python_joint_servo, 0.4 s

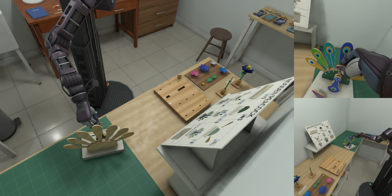R joints -39 38 60 83 48 -37 37, 209 -687 145, 47 -7 -88, 22 -96 20, 0, tips 13 34 103, 20 43 106, 5 44 105, -8 35 47, -18 35 43. Torso joints 792. Base. Camera 415 -1030 791, -2 63 -78, 99 13 8
arm.servo_j([-0.688, 0.668, 1.041, 1.453, 0.838, -0.641, 0.654])
arm.gripper.move(0.000)
arm.move_thumb(0.013, 0.034, 0.103)
arm.move_index(0.020, 0.043, 0.106)
arm.move_middle(0.005, 0.044, 0.105)
arm.move_ring(-0.008, 0.035, 0.047)
arm.move_little(-0.018, 0.035, 0.043)
torso.move(0.792)
base.move(0.000, 0.000, 0.000)

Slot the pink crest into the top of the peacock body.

arm.servo_j([-0.670, 0.664, 1.025, 1.430, 0.830, -0.622, 0.649])
arm.move_thumb(0.019, 0.070, 0.079)
arm.move_index(0.013, 0.019, 0.092)
arm.move_middle(0.003, 0.023, 0.090)
arm.move_ring(-0.009, 0.036, 0.047)
